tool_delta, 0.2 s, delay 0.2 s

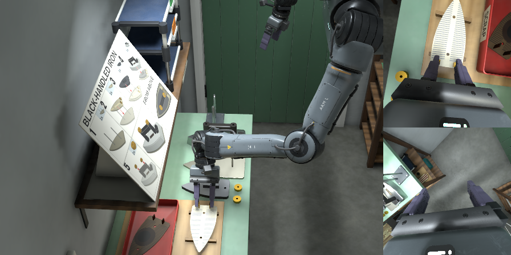R 247 1157 1823, -27 96 3, 55 13 83, 94. L -38 1336 1140, -6 84 -54, -99 0 11, 39. Base. Camera 2178, -4 66 75, 100 6 0

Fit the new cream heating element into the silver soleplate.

R500500500 L505500490500500500494
